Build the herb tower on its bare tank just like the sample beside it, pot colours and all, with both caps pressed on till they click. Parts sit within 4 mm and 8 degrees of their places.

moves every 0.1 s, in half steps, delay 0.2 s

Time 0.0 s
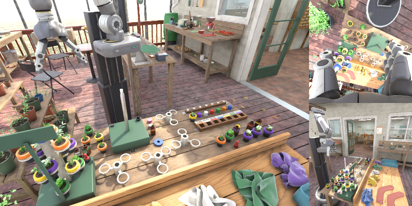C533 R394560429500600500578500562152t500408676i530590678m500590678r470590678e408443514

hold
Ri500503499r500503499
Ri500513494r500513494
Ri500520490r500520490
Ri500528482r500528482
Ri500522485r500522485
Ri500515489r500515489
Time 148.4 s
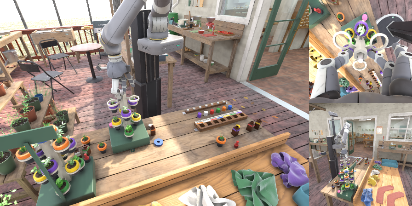C533 R453603436502600501519499598046t500464676i530601673m500533678r470605672e513468477

R500492500t500494500i500513490m500506500r500506495
R500468500t500493500i500510492m500507500r500505495
R506452500i500506495r500505496
R523454500m500503500
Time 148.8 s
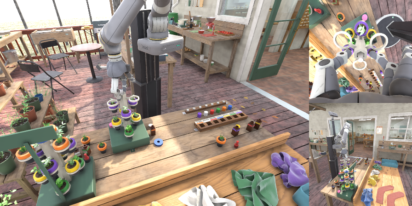C533 R453602436502600501519499598055t500460676i530620661m500538678r470620661e513468478

R547472495500502498500
R580500487500504494500i500501499r500505496
R601526484500506494500
R614542483498508493500r500502498
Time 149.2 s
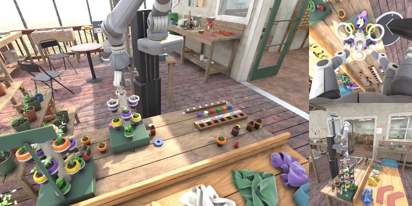C533 R461594436503600500520499598063t500456676i530624657m500542678r470622659e517463484

R619550485498506491500
R619550485498506491500
R618552482498508493500
R618552482496506493500
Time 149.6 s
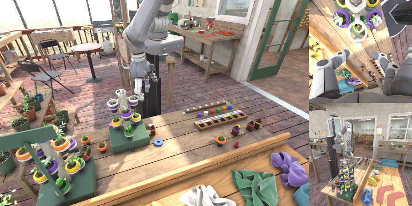C533 R487603432508600499525499597063t500456676i530625657m500542678r470625657e526464485

R618552482496506491500
R618552482496506491500
R617554484496506493500
R617554484496506493500
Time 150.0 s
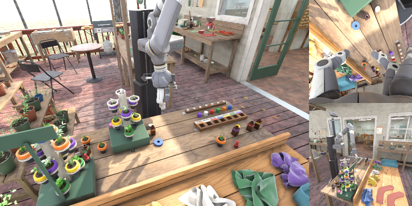C533 R513615429514599497531499595063t500456676i530625657m500542678r470625657e536469484

R620554483496506491500
R618554482496506491500
R616554482496508493500
R618554482496508493500
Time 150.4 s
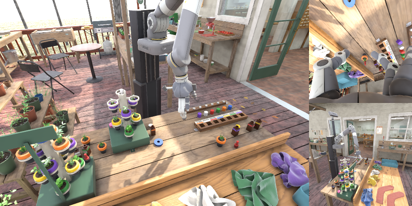C533 R540627425519598494535499594064t500456676i530625657m500542678r470625657e545476482

R618554482496506493500
R616556482496506493500
R612560481494506492500
R605566483494506492500
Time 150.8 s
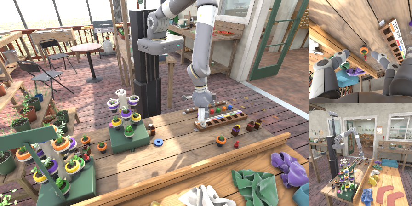C533 R567640422523597490541499591064t500456676i530625657m500542678r470625657e555487480

R588566485496504493500
R556560489497502495500
R527546492
R507522496499500498500
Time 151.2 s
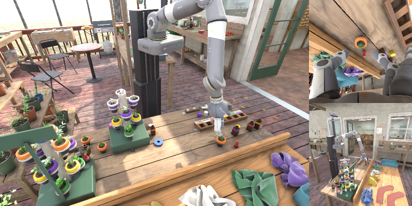C533 R588654419527596487544500590064t500456676i530625657m500542678r470625657e564502479

hold
hold
hold
hold
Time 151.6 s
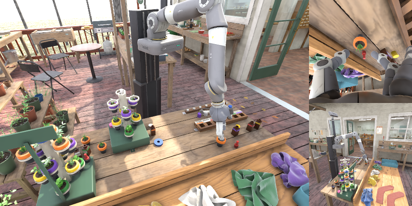C533 R590659419527595487544500590064t500456676i530625657m500542678r470625657e565508477

hold
hold
R499500498
hold
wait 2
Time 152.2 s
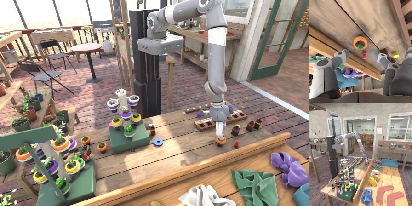C533 R590659418528595487544500590064t500456676i530625657m500542678r470625657e565508477

R500524500
R500546498
R499552498
R500542500t500504500m500496500
R500528502t500505500m500495500
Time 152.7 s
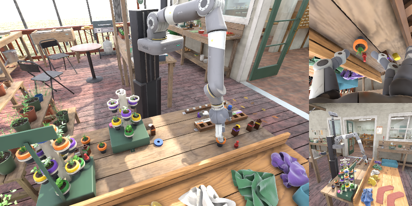C533 R590664418527595487544500590064t500456676i530625657m500542678r470625657e565512476

R500514500m500495500
R500506498t500505500m500495500
R500504500t500505500m500495500
Rt500505500m500495500
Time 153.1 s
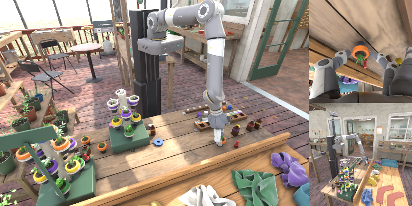C533 R590671418528595487544500590056t500459676i530625657m500538678r470625657e564518474

Rt500505500m500495500
Rt500501500m500499500
Rt500503499i500498502m500493498r500498502
R500496500t500507498i500494505m500487496r500493506
R500478500t500510498i500493506m500484496
